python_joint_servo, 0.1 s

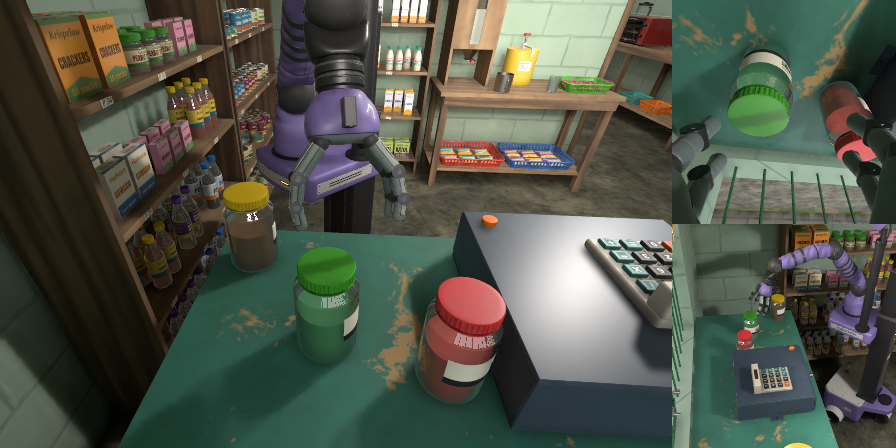R joints -65 34 -9 69 7 52 -93, 401 582 210, 22 36 -91, -85 52 0, 107, tips 19 -62 147, 18 61 147, -18 62 147, -18 -62 147. Torso joints 501. Camera 667 853 453, -55 -61 -56, -75 66 1
arm.servo_j([-1.136, 0.597, -0.162, 1.211, 0.120, 0.904, -1.624])
arm.gripper.move(0.107)
arm.move_thumb(0.019, -0.062, 0.147)
arm.move_index(0.018, 0.061, 0.147)
arm.move_middle(-0.018, 0.062, 0.147)
arm.move_ring(-0.018, -0.062, 0.147)
torso.move(0.501)

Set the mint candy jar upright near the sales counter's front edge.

arm.servo_j([-1.203, 0.612, -0.249, 1.206, 0.075, 0.942, -1.400])
arm.move_index(0.018, 0.062, 0.147)
